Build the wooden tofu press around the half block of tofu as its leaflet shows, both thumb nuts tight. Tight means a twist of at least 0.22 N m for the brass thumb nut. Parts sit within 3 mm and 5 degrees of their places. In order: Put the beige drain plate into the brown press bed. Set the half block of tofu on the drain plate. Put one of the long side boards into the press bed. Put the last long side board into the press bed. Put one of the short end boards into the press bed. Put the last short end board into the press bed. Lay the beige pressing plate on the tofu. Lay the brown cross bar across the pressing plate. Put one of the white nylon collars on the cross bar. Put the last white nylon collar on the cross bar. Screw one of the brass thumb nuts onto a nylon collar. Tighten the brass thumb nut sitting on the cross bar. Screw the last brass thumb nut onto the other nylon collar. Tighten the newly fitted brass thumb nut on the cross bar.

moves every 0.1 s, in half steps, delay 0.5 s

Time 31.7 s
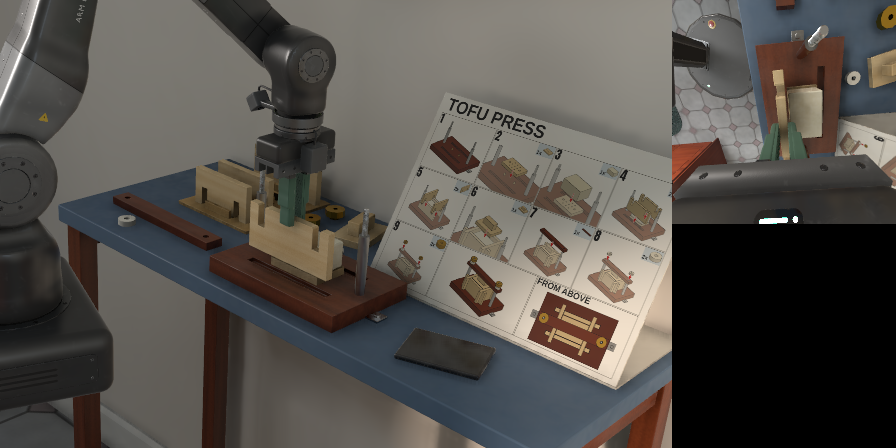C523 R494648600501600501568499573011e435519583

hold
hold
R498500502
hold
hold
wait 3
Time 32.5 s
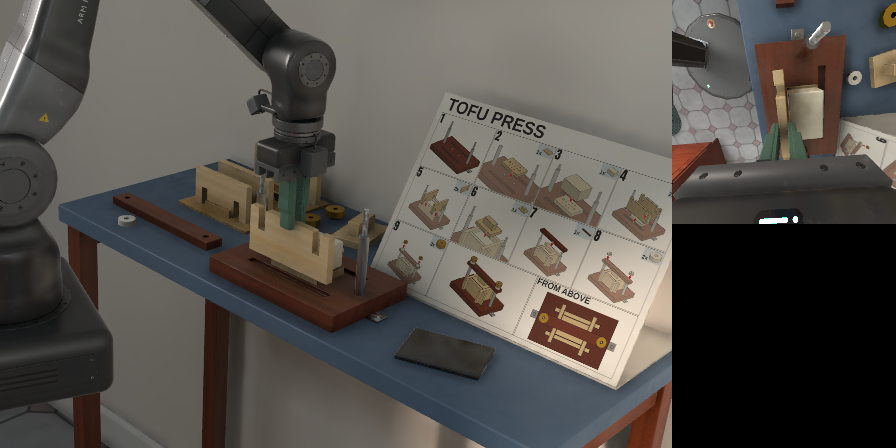C523 R494648600501600501568499573011e436519583

hold
R498514500
R498528498
R500528498
R498520500
R498510500
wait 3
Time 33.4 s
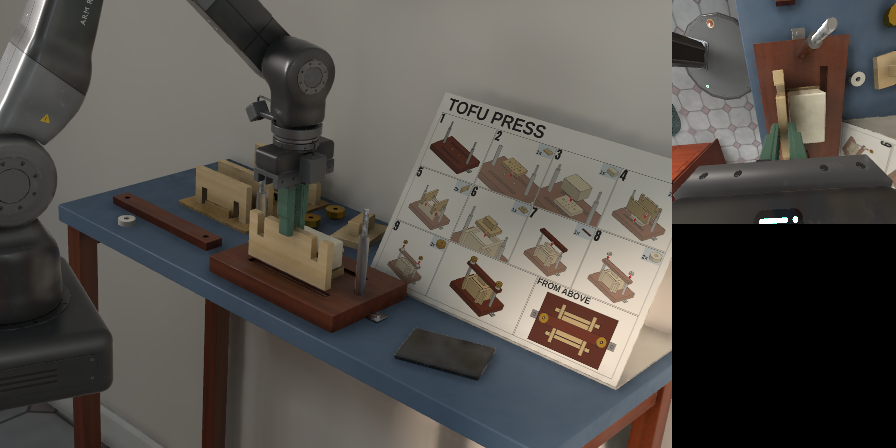C523 R494652600501600501568499573011e438520585

hold
hold
hold
R498498500500500500513
hold
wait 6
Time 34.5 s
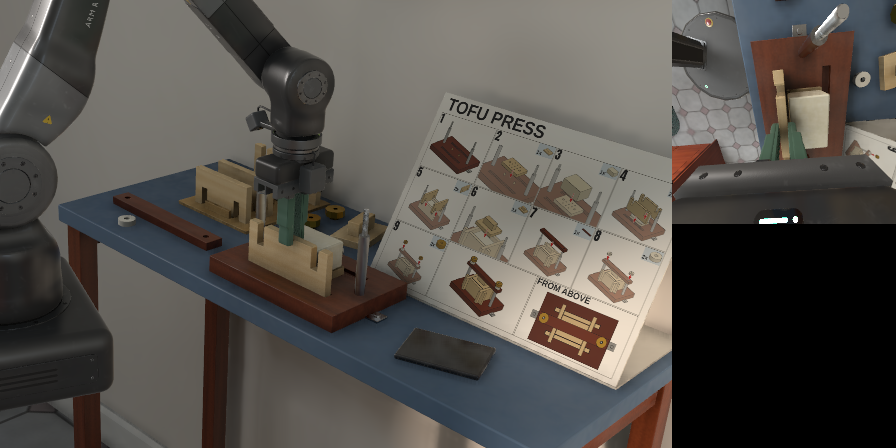C523 R494655600500600501568499573011e440521586

R498474500
R497444506500500500518
R497424524
R496418546
R494430570502500498500
R494448588
R492466600
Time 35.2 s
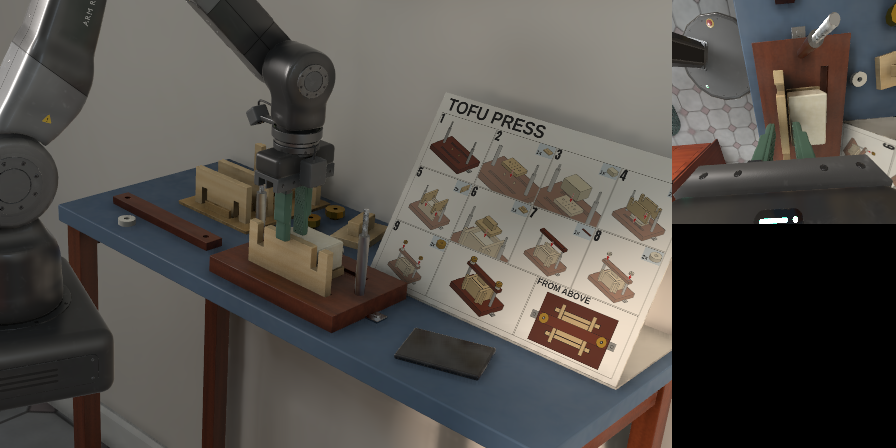C523 R494651600500600501568499573024e439521585

R494480606502500498500
R494490606
R492496606504500499500
R492500606
R492500606502500498500
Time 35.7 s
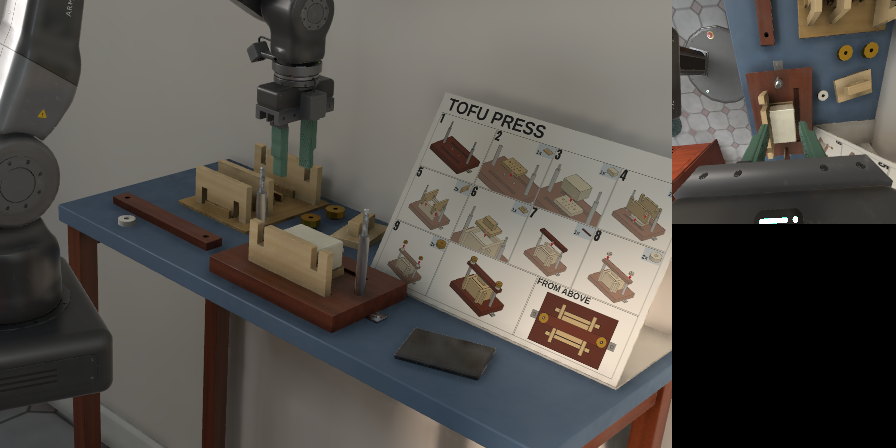C523 R493632618502600501568498573042e427517583

R494502606502500498500
R494506606504500499500
R492512604504500499500
R492516602
R492526600505498497500
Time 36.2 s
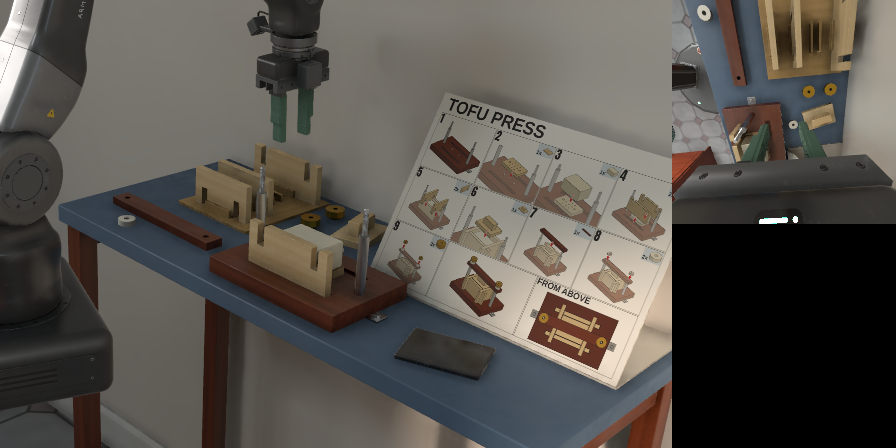C523 R491631648503600503568496573042e429520595

R493536596
R495552580
R496564562
R497558534
R499544510502500498500
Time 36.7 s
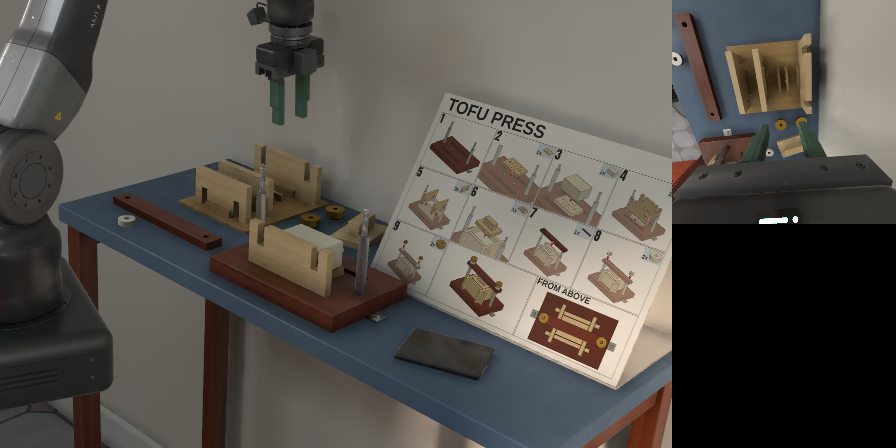C523 R489634678505600504568494573042e433529613

R500530500
R498520498
R499512496
R499506496
hold
